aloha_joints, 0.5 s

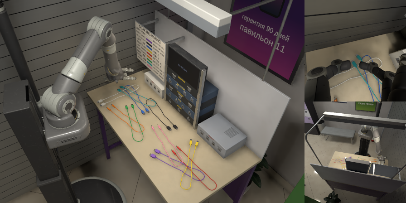R joints -36 52 14 110 -27 -17 84, 435 525 122, 16 57 -80, 99 -13 11, 20, tips 0 -23 158, 30 125 157, 0 20 160, -30 125 157. Torso joints 953. Camera 146 -994 1338, 25 68 -69, 94 -35 0
[-0.628, 0.910, 0.246, 1.915, -0.473, -0.297, 1.468, 0.13, 0.000, -0.023, 0.158, 0.030, 0.125, 0.157, 0.000, 0.020, 0.160, -0.030, 0.125, 0.157, 0.953]

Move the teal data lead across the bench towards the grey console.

[-0.275, 1.141, 0.685, 1.715, -1.005, 0.251, 1.098, 0.13, 0.000, -0.023, 0.158, 0.030, 0.125, 0.157, 0.000, 0.020, 0.160, -0.030, 0.125, 0.157, 0.953]
